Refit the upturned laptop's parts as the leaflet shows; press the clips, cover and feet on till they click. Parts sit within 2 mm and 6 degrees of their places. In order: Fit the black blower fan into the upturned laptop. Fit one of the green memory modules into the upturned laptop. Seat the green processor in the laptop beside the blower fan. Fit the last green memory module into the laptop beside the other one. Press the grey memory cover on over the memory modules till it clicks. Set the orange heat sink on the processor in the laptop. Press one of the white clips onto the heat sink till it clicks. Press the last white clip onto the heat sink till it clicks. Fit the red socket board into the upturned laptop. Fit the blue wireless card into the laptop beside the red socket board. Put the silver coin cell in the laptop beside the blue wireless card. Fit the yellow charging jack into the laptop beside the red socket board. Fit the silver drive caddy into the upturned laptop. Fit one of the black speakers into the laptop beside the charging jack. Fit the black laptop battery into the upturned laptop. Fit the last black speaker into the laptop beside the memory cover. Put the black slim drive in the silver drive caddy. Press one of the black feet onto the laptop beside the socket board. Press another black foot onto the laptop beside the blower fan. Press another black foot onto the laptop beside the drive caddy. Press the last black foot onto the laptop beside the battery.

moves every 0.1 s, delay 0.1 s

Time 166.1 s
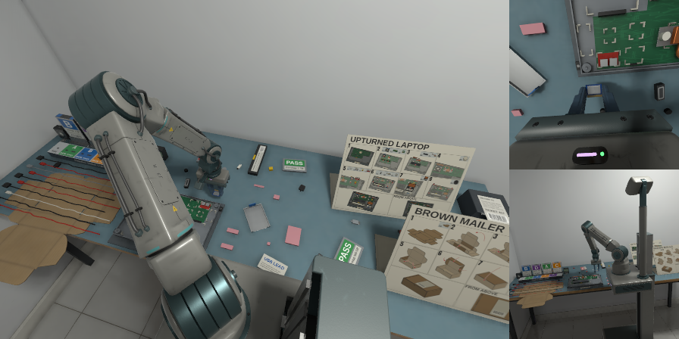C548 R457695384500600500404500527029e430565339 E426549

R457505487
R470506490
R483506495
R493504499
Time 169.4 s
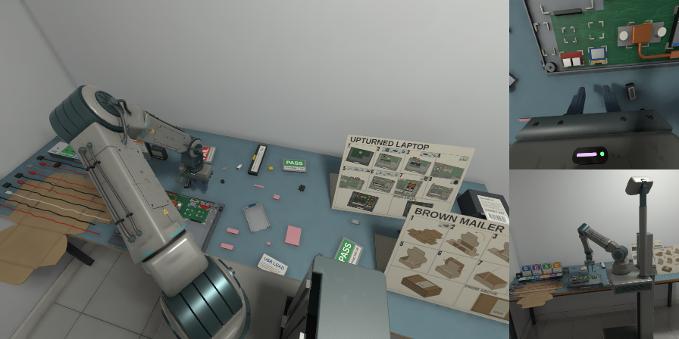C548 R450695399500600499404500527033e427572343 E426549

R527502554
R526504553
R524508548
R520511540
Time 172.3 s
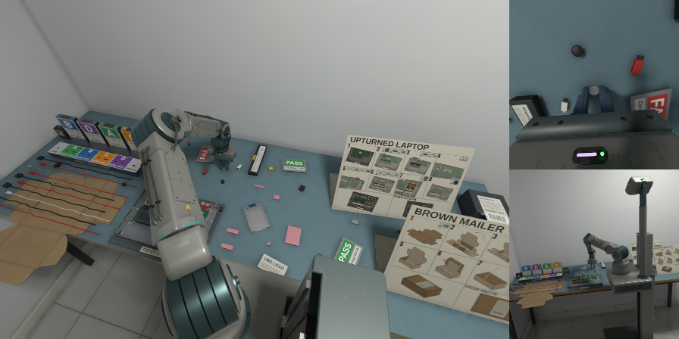C548 R466707429499600499404499527019e442597362 E426549

R500499500
R500492500
R499484499
R497480492
R493479484
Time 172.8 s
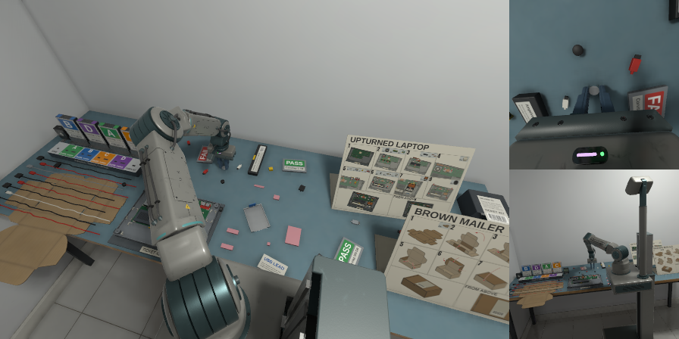C548 R465703428499600500404499527019e441592360 E426549

R485482469
R479485456
R475490449
R474494447e476472469
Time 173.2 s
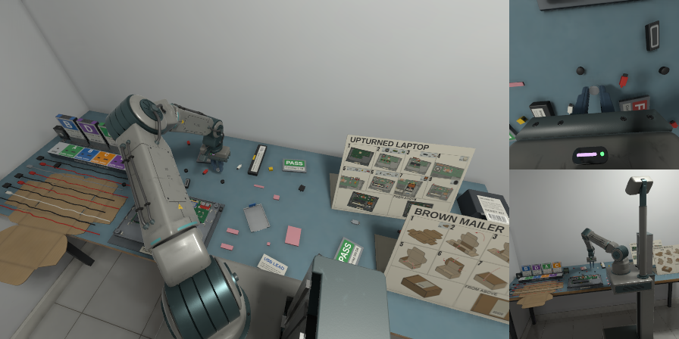C548 R457695411499600500404499527019e433577350 E426549

R474498447
R474500446
R475502446
R475503448
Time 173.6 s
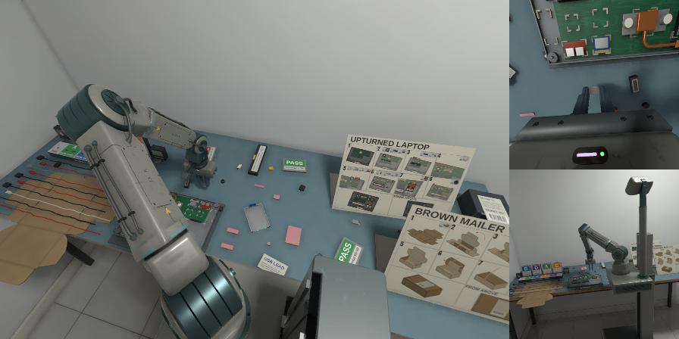C548 R447695390499600500404499527019e425566337 E426549

R477505454
R481506461500500499500
R488507474
R493507485e494501496
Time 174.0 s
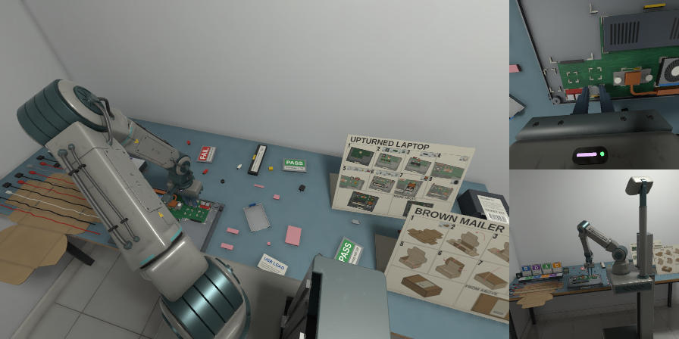C548 R438697371500600500404500527019e422562329 E426549

R497505494
hold
hold
hold
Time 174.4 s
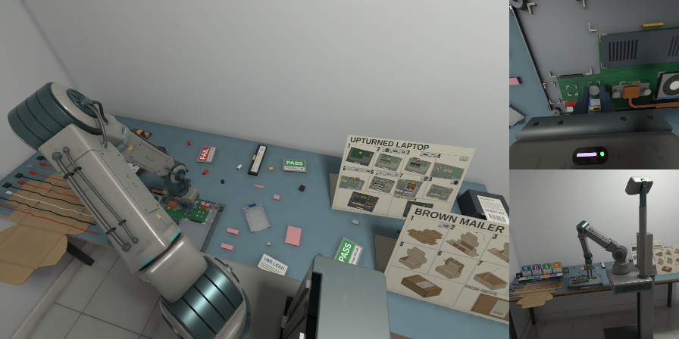C548 R437699369501600500404501527019e421563329 E426549

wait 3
R500504500499500500500
R499508500
R499509501
R500507501500501501500
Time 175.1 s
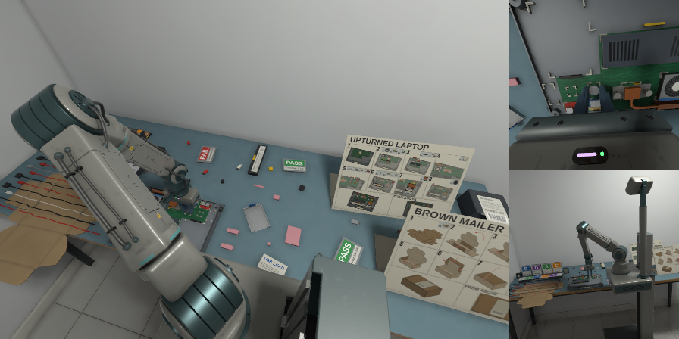C548 R437701369501600499404501527019e421565331 E426549

R500504500
R500501500500500500500
hold
hold
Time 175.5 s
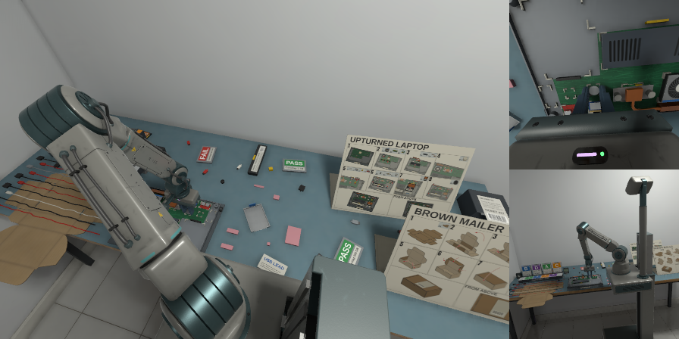C548 R437702369500600499404500528019e421565332 E426549

R500500500500500500510
R500500500500500500506
hold
hold
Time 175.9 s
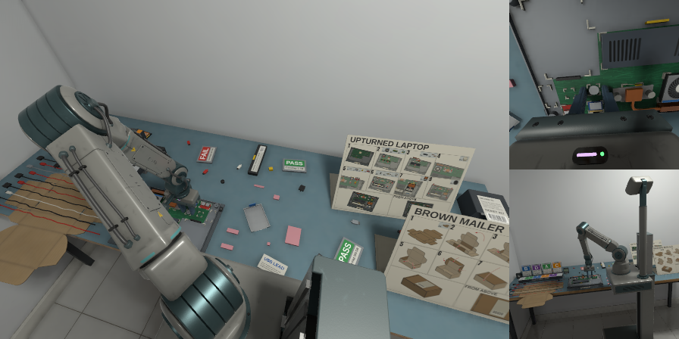C548 R437702369500600499404500528025e421565332 E426549

hold
hold
R500493500
R502486501
R511484507500499500500
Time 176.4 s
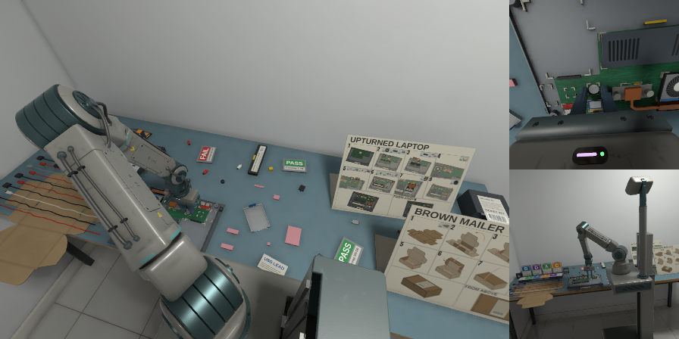C548 R438698370500600499404500527025e421563330 E426549

R523486516500498500500
R536489526500496500500
R546492533500495500507
R551494535500493500500
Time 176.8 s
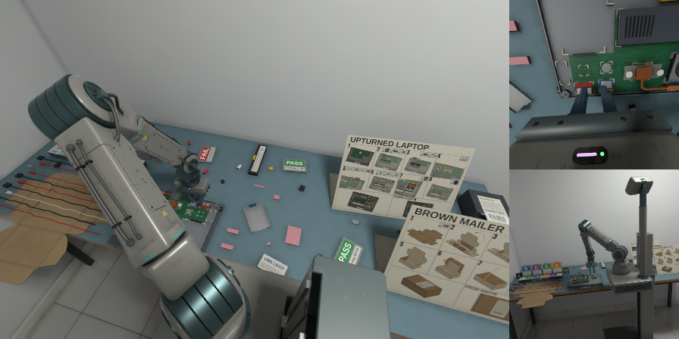C548 R451694380500600499403500522031e430562337 E426549

R552496536500492500500e528509527
R552497536500492500500e528512526
R551498536500492500500e530514526
R552499536501491500500e532515526
